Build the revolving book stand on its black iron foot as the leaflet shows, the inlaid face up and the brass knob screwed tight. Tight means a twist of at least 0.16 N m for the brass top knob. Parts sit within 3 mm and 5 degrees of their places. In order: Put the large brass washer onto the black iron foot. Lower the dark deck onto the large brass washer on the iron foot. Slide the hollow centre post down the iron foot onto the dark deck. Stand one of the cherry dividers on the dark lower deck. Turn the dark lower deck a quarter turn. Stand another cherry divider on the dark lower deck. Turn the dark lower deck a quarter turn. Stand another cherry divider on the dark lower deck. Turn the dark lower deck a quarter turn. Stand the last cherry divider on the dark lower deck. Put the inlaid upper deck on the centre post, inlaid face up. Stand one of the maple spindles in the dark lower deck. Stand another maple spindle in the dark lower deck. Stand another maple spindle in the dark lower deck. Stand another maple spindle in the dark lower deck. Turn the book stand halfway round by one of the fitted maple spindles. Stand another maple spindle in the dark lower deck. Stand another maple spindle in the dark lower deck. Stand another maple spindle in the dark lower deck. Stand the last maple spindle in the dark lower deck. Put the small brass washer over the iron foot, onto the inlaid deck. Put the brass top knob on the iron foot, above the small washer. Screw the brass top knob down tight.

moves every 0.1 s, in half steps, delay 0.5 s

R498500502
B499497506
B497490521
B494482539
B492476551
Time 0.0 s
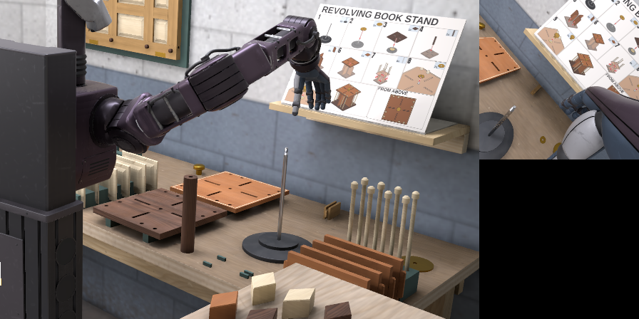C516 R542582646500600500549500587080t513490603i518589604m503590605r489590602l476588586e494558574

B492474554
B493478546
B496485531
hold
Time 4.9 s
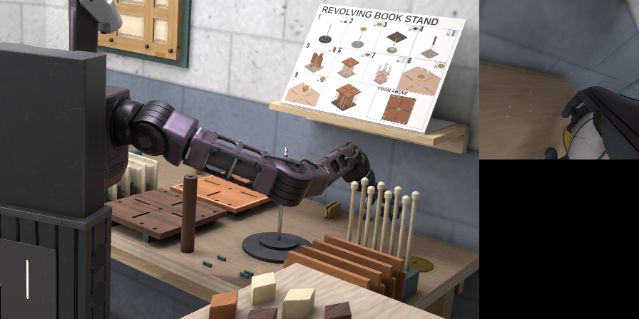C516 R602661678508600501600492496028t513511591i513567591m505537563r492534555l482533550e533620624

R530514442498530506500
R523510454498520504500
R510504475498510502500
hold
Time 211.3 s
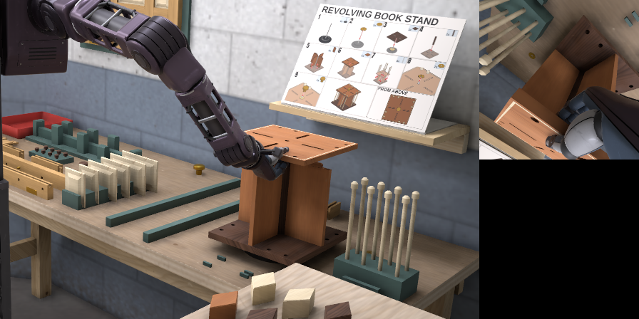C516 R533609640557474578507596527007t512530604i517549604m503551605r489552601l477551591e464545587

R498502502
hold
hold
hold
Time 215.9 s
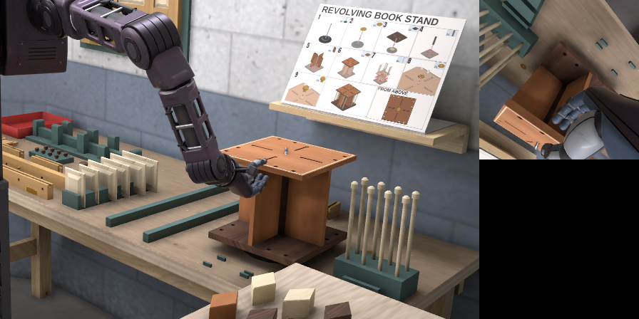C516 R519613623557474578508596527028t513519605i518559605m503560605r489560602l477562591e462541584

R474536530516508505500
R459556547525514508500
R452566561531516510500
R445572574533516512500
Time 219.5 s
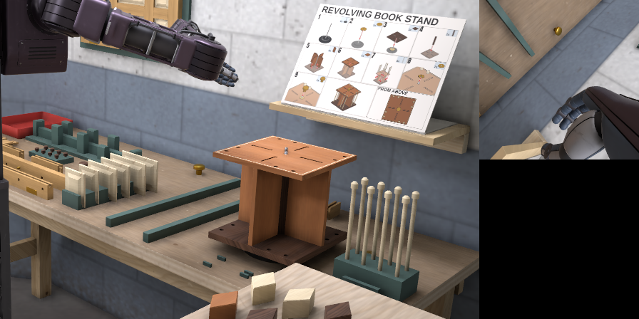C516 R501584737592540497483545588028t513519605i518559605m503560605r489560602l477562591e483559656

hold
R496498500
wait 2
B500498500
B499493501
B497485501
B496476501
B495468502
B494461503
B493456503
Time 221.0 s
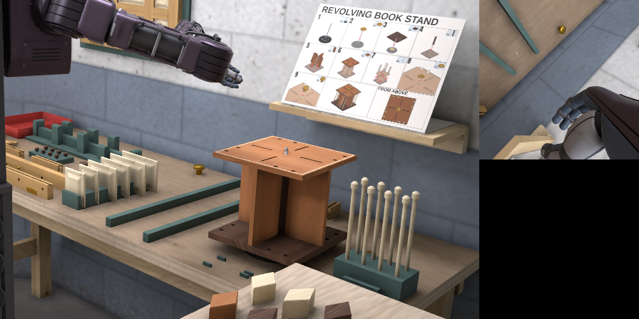C516 R506584727592540498482545587028t513519605i518559605m503560605r489560602l477562591e491559644

B490438504
B490438504
B490438505
B491440505
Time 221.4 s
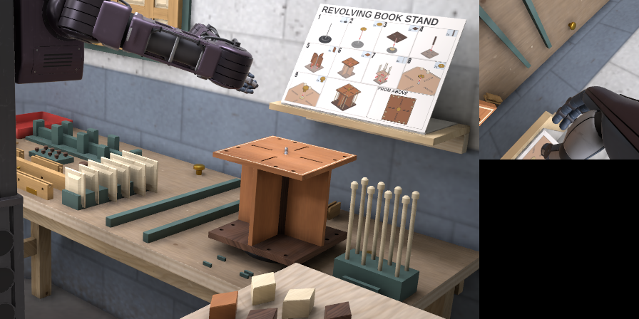C516 R517584710592540499481545587028t513519605i518559605m503560605r489560602l477562591e503559625

B491444504
B492448503
B492452503
B493458503
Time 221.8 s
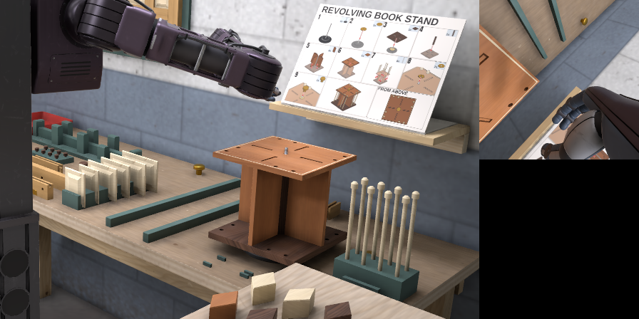C516 R530584688592540500480545587028t513519605i518559605m503560605r489560602l477562591e517559604

B494465503
B496473502
R494500504500500500500 B497481501
B498488501
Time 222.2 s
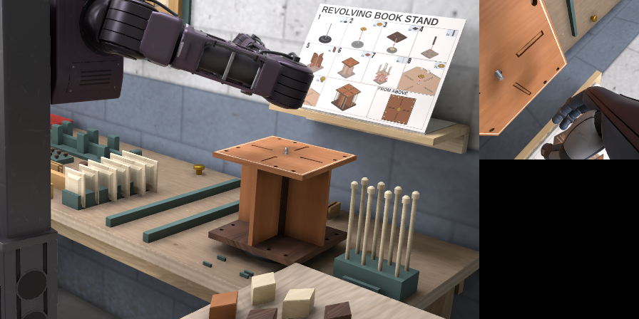C516 R542584669592540501479545587028t513519605i518559605m503560605r489560602l477562591e530559586

hold
hold
hold
hold
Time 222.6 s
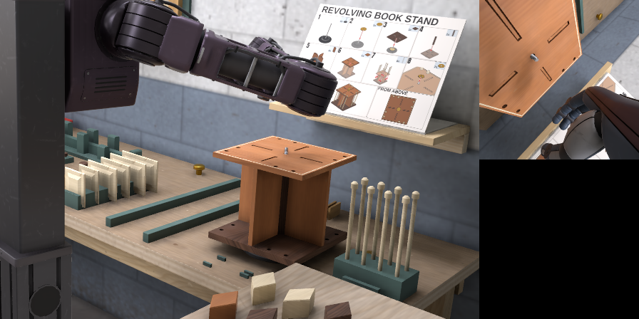C516 R550584658592540502479545587028t513519605i518559605m503560605r489560602l477562591e537559576

hold
hold
Rt500498500i500503500m500501500
Rt500491501i501511502m500506501r500493497l500498500
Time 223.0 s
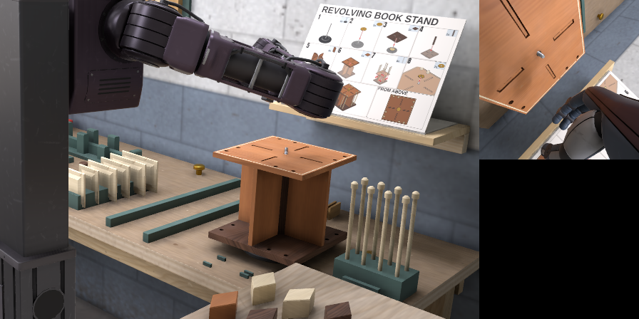C516 R550584657592540502478545587028t513519605i518559605m503560605r489560602l477562591e538559575

Rt500481501i501518502m501517502r501481485l502486495
Rt500475499i502524499m502525501r502474468l505473481
Rt500479497m502523499r502481462l505475467
Ri501511497r501493470l502486466
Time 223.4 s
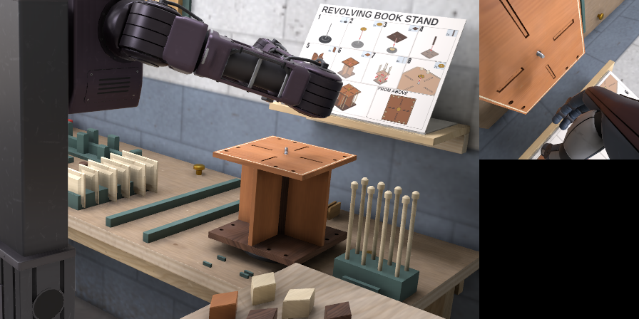C516 R550584657592540502478545587028t513519605i518560605m503560605r489560602l477562591e538559575

hold
Rr500501495l500500491
Rt500499500r500501498l500500497
R498500500e508488497
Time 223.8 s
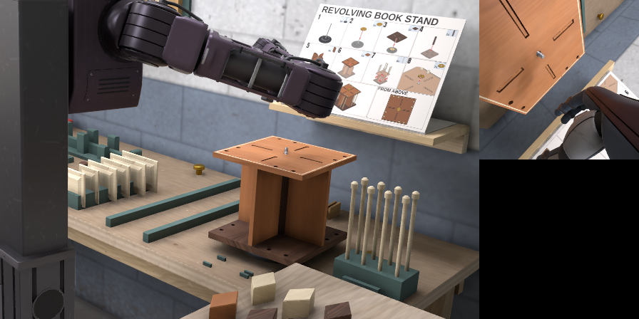C516 R550584657592540502478545587070t513498605i519582606m504580607r491536579l481540580e538559575

R508506493505504510500r500500499e511482489
R517514485511510519500t500508502i500496501m500495500e512484475
R527518478516516527500t500510502i500488501m500488500e508496465
R528522474516520531500t500514501i500488500m500488500e505504462
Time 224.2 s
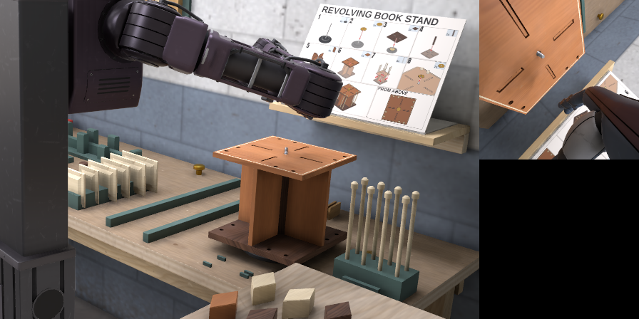C516 R550584657592540502478545587080t513490603i520588605m505589605r491533557l482532551e538559575

R528522474516522533500t500512500m500488500
R526522474516524533500t500510500i500492499m500488500
R526520476516524533500t500511500i500488500m500488500
R524520476514524531500t500513500i500487500m500488500
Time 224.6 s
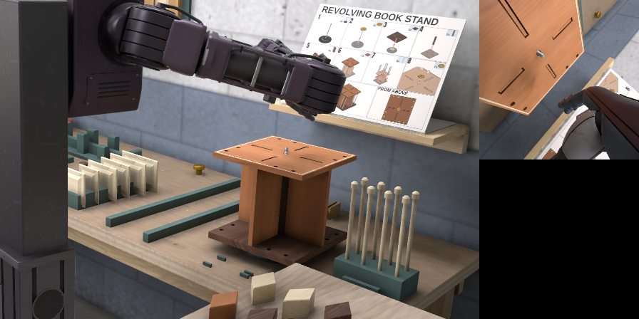C516 R553586655588547500479539590080t513493604i520585606m505587605r491534556l482532550e539557571

R522518476514526531500t500511500i500489500m500495500
R520520475512526531500t500503500i500495500m500495500
R520520475514526529500t500503500i500497500m500496500
R518520475514528529500t500506498i500497499m500496499l501501499
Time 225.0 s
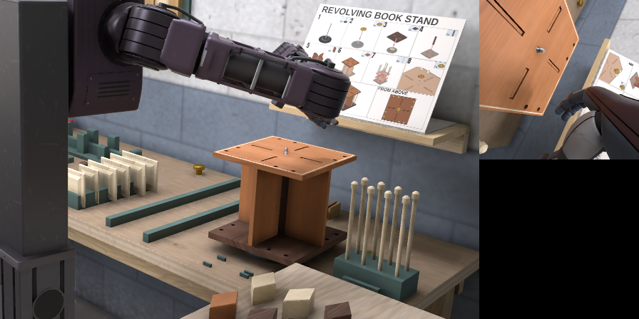C516 R558591650575565494486525596051t513507605i520572605m505570605r491534556l482532550e540559564

R518518475514528529500t500502500i500499500m500498500
R516520477512528529500t501508498i500496499m500496499r500500499
R516522477512528527500t500498500i500501500m500501500r501500500
R516524475514528529500t500498500m500501500r501500500
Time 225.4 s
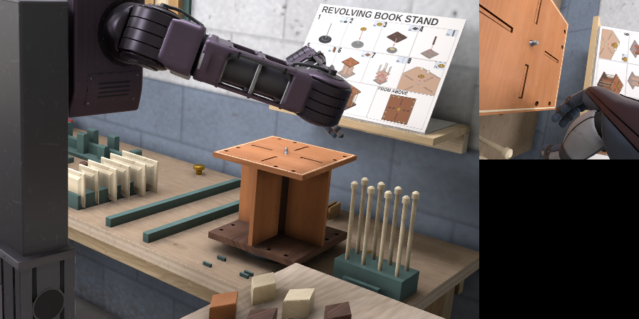C516 R562596645558581489499514599030t513518605i520560605m505561605r491534556l482532550e540560560

R518526473516528529500i500502501r500500501l500500501
R518528473516528527500r499500500
R518530473514528527500
R516528473514526527500
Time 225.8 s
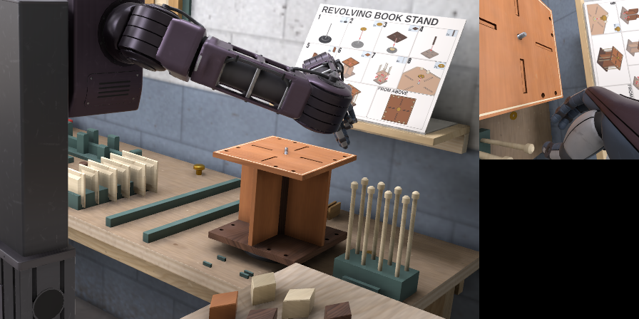C516 R566600640539591488516506599021t513523604i520557605m505557605r492534555l482533550e539562556

R514528475514524525500
R512524477512522521500
R507514487507514514500
R502506494
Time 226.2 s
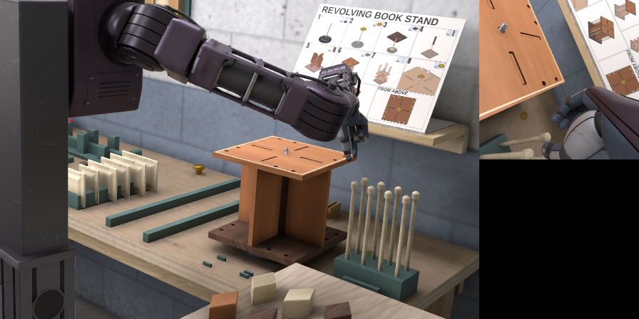C516 R569606635518598492534501594026t513520604i520559605m505559605r492534556l482533550e538565551

hold
hold
hold
R498510504502500500500
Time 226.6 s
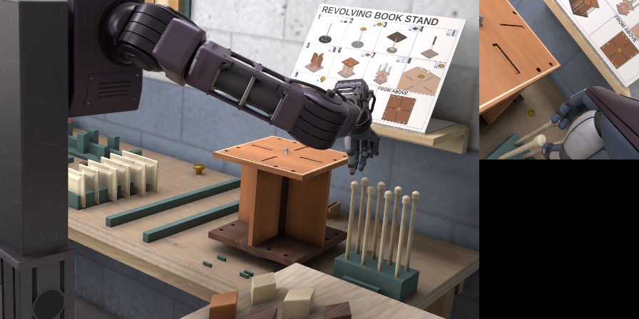C516 R572612630501600499548500588026t513520604i520559605m505559605r491534556l482533550e537567547

R497522508
R497530508
R496528504
R498528500e498504502
R498522500
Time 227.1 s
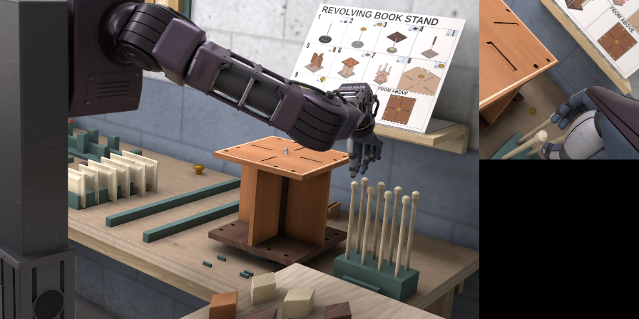C516 R572612630500600500549500587026t513520604i520559605m505559605r491534556l482533550e536567547

R498512500
hold
hold
R498500502t500504501i500495500m500496501
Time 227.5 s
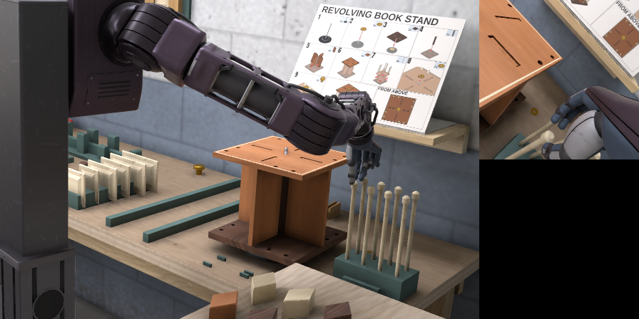C516 R572618631500600500549500587026t513520604i520559605m505559605r491534556l482533550e536569548

hold
Rt500505500i500494500m500495500
R496498500t500506500i500494500m500494500
Rt500506500i500494500m500494500
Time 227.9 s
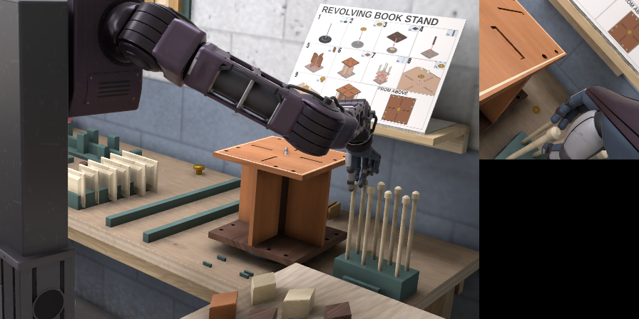C516 R572620631500600501549500587026t513520604i520559605m505558605r491534556l482533550e536569549

Rt500503500i500494500m500495500
Rt500499500i500497500m500494500
Rt500506498i500497499m500498499l500500499
Rt501512496i499496498m500497498r500500498l500500498
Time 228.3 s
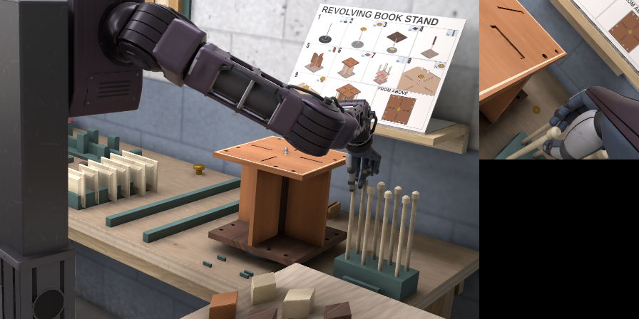C516 R572620631500600500549500587015t513525605i520552606m505553605r491534556l482533550e536570549

Rt501518495i499495498m500496497
Rt502515496r500500497l501500498
Ri499494498m500494497l501500498
Ri499493497r500500498
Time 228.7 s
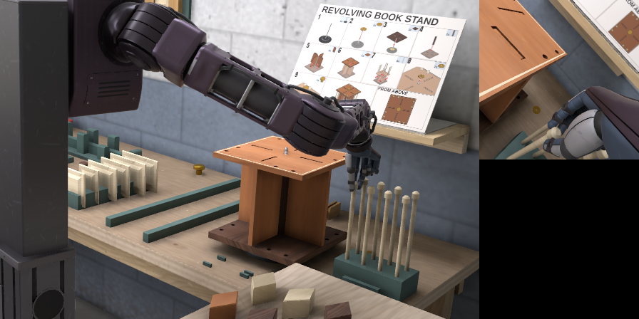C516 R572620631500600500549500587011t513525605i520548606m505548606r491534556l482533550e536569549

Rr500500498l500500498
hold
Rr500500498l500500498
R498486502
R498464502r500501498l500501498
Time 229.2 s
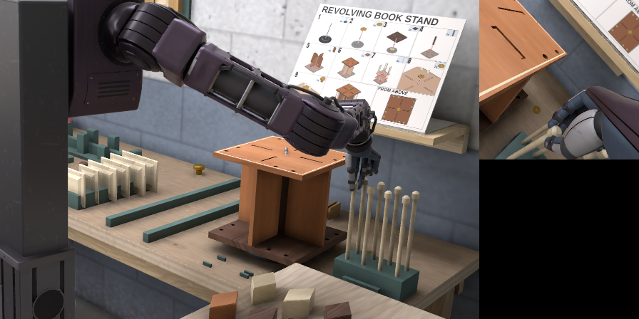C516 R572620631500600500549500587008t513528605i520549606m506549606r491533552l482533547e536570549

R498442502
R496430502
R492414501502500500500r500501499l500501499
R482398497504500500500
R473388492506500500500
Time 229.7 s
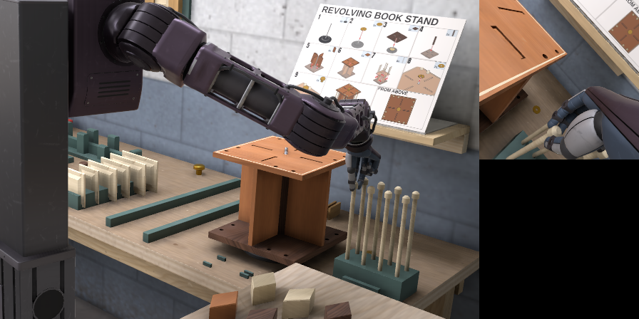C516 R572619631500600500549500587008t513528605i521548605m506549605r492533550l482533545e536568549

R469382486506500498500
R465382482508498497500r500501499
R463382481508496497500
R457386481508494497500e504452472
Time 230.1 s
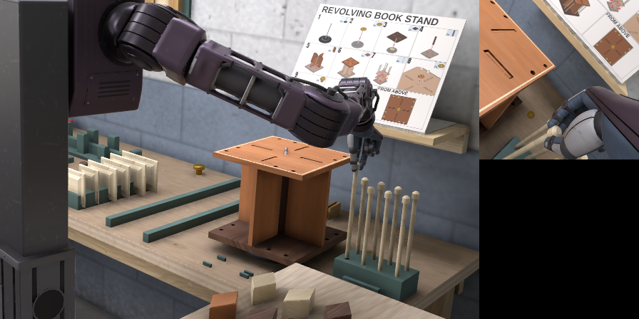C516 R571604631500600501549499587008t513528605i521548605m506549605r492535548l482535543e538563547

R449388482508494497500e504438472
R437394488506494498500e504426476
R422406497e505424490
R409428510496500502500
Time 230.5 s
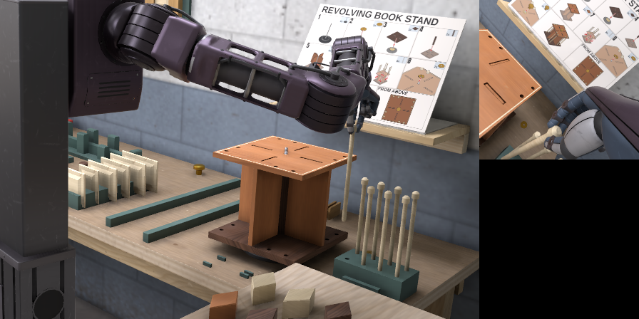C516 R566582629502600506549494587008t513528605i521548605m506549605r492535548l482535543e539555541

R402456527490506507500e507434538
R414488532489508509500e507438540
R445518522490506507500e502456522
R474530508e500490504
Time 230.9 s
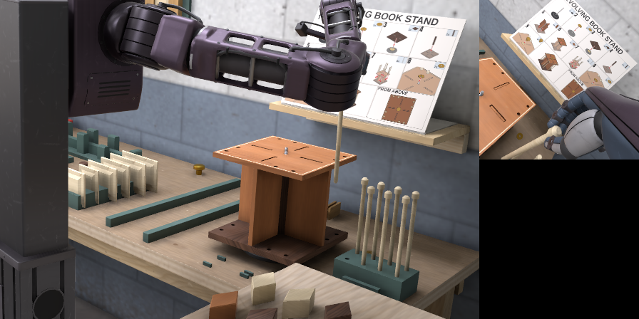C516 R556561626504599511545488588008t513528605i521548605m506549605r492536547l482535543e540542537

R492520501e500500496
R498506500
hold
hold
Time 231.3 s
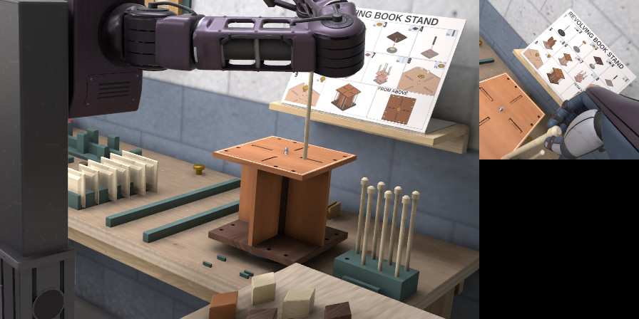C516 R539554630501600505549495587008t513528605i521548605m506549605r492536547l482535543e541531544

Rt503514495
hold
R498502498
R500508494
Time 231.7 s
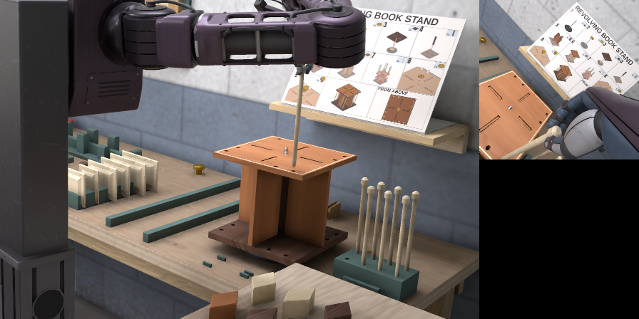C516 R537558630500600504549496587008t513528605i521548605m506549605r492536547l482535543e541531544

R500510494e497498486
R498506496
R496504498
R496506500
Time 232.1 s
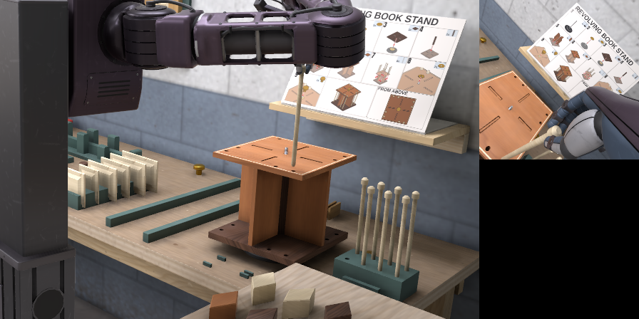C516 R537557630500600504549496587008t514528605i521549605m506549605r492536547l482535543e541531544

R498508500e498492494
R498508500e497490492
R496508500t501513496e498490496
Re500500496
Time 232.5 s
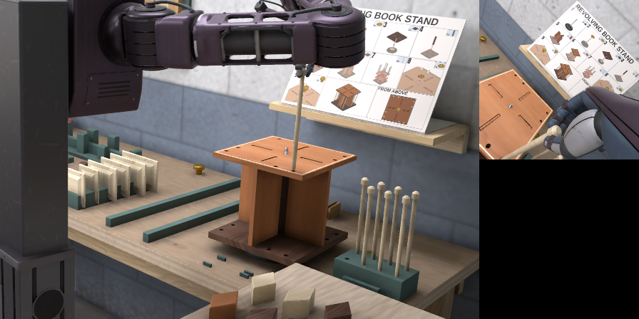C516 R537559629500600504549496587008t514528605i521549605m506549605r492536547l482535543e541531542

R498506502
hold
hold
R498496502
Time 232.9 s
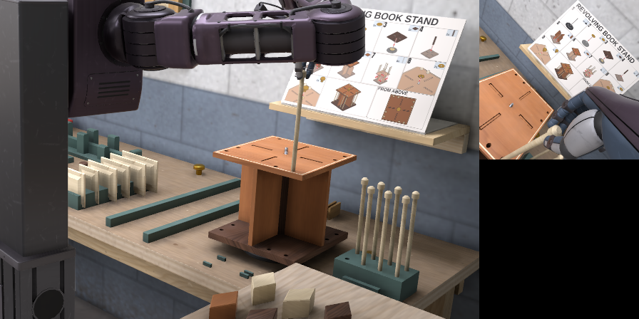C516 R537560629500600505549496587008t514528605i521549605m506549605r492536547l482535543e541529542

R498488500e498488498
R498488502
hold
hold
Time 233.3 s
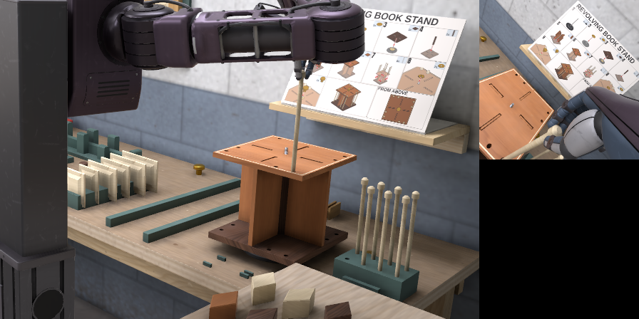C516 R537560629500600505549496587008t514528605i521549605m506549605r492536547l482535543e541529542

hold
R498502502
R496504502
R496506502
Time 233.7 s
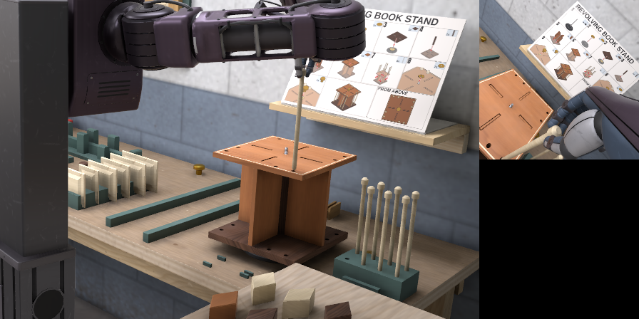C516 R537559629500600504549496587008t514528605i521549605m506549605r492536547l482535543e541528542

R496508502
R498510502
R498508500
hold
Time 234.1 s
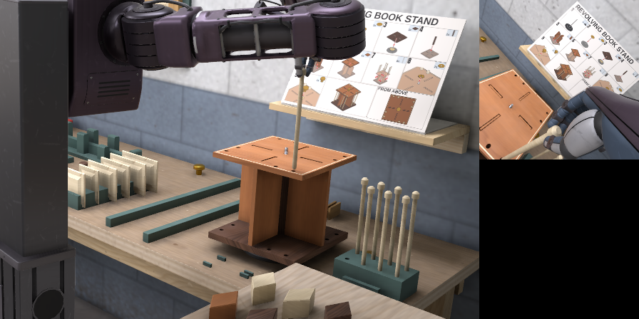C516 R537559629500600504549496587008t514528605i521549605m506549605r492536547l482535543e541528542

R496502500
Rt500513496i498493498
hold
hold
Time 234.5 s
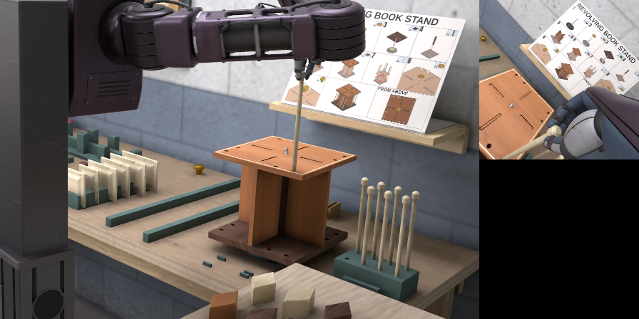C516 R537561630500600504549496587008t514528605i521549605m506549605r492536547l482535543e541529542

R498518504
R498540506498500500500
R498562506496500500500
R498578506
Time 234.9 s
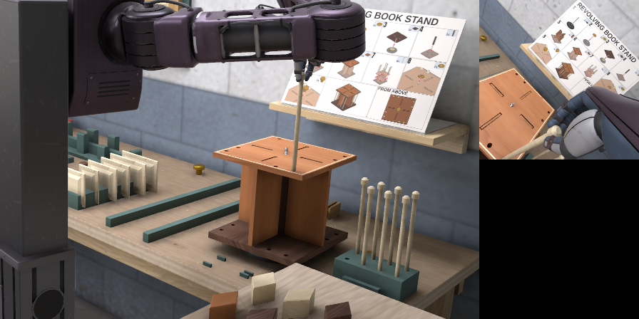C516 R537561629500600504549496587008t513528605i520549606m506549605r492536547l482535543e541529542

R498590504
R498602502e502538500
R498606500
R496604500
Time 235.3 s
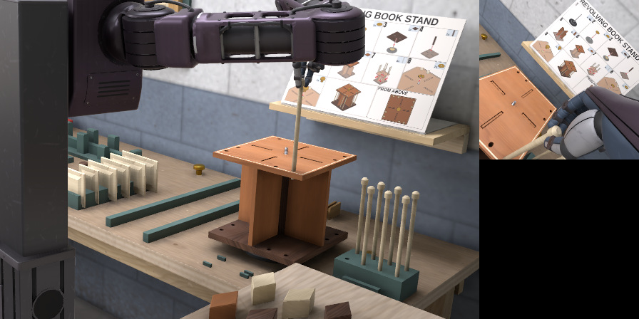C516 R537568630499600503549498587008t513528605i520549606m506549605r492536547l482535543e541532543

R496600500
R498592502
R498574500
R498554500
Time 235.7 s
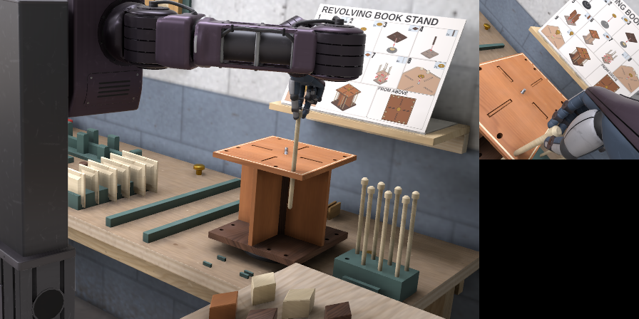C516 R538587631499600502549498587008t513528605i520549606m506549605r492536547l482535543e542539543

R496538500
R498526500t501510497i499495498m499496498
R498514500t500503499i500498499m500499499
Rt500499500i500501500m500501500
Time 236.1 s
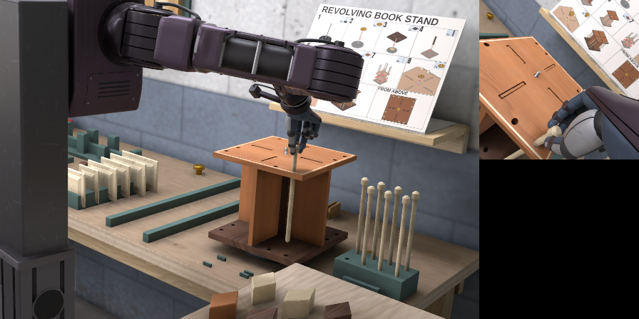C516 R538605631499600502549498587008t513528605i520549606m506549605r492536547l482535543e541548544

Rt500497500i500503500m501503500
R498502502t500495500i500505500m500505500
Rt500492500i500510500m500509500r500500501l501498502
Rt500495500i499507500m500507500r500498505l500499502
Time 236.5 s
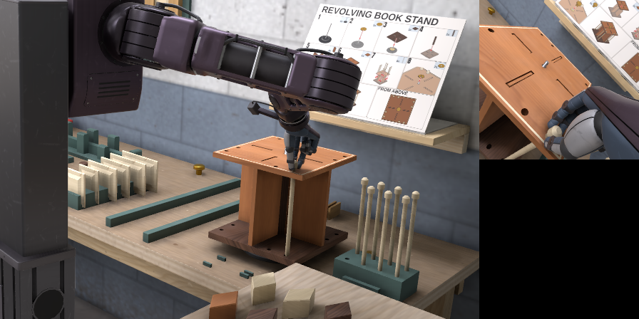C516 R537611631499600503549498587009t513527605i521549605m505549605r492536547l482535543e541551545

Rt500498500m500504500r500499504l500498505
Rl500500503
Rr500500502
Rl500500501
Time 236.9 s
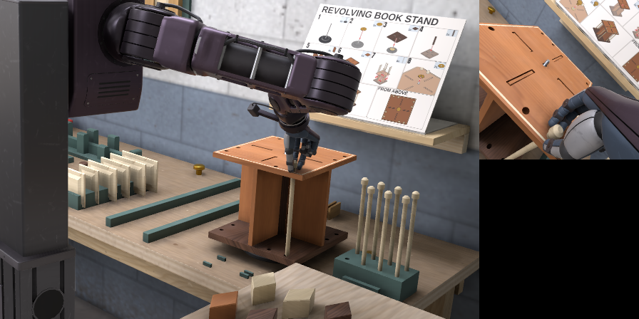C516 R537611631499600503549498587020t513522605i521554605m506555605r492536547l482535543e541551545

Rr500500502l500500501
Rr500500502l500500501
Rl501500501
Rr500500502
Rl500500501
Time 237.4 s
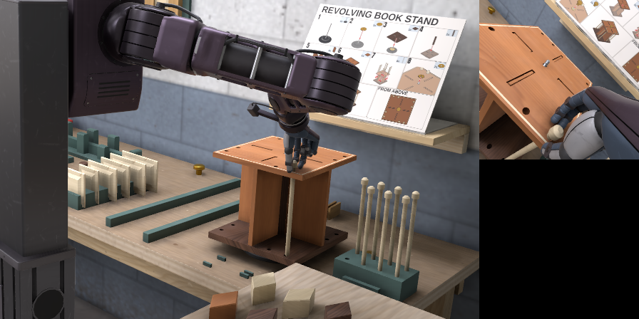C516 R537611631499600503549498587026t513520605i520558605m506559605r492534553l482533548e541551545

R492496503498500500500l500500501
R482492505496500498500
R476488506
R474490506496500498500
R476492502
R480496495
R485498493e500496496
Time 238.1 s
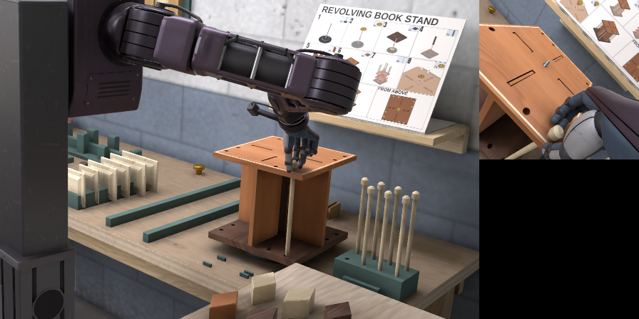C516 R536611631499600501549499587026t513520605i520558605m506559605r492534555l482533550e541551546

Re500496498
R496500498
R500500498
hold
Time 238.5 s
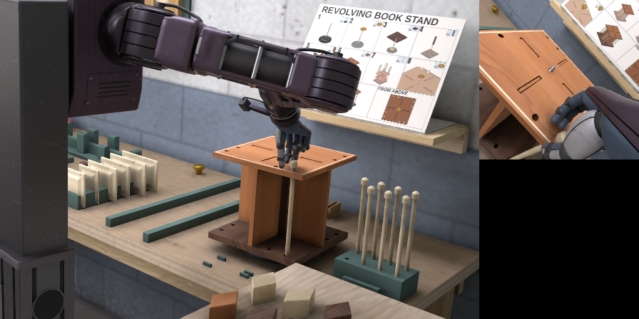C516 R532609631500600500549500587026t513520605i520558605m506559605r492534555l482533550e541551548

R500498498
hold
R500500498
R500500498
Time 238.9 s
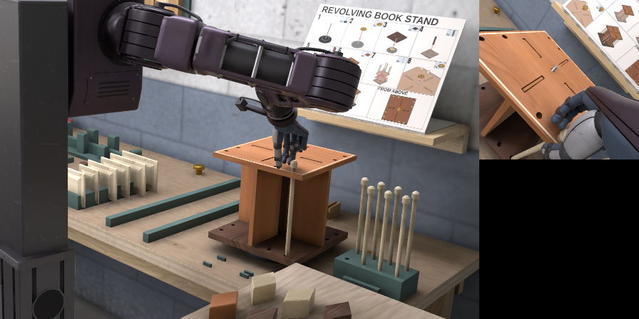C516 R531609630500600500549500587026t513520605i520558605m506559605r492534555l482533550e541551547

R500500498
hold
hold
R496500502
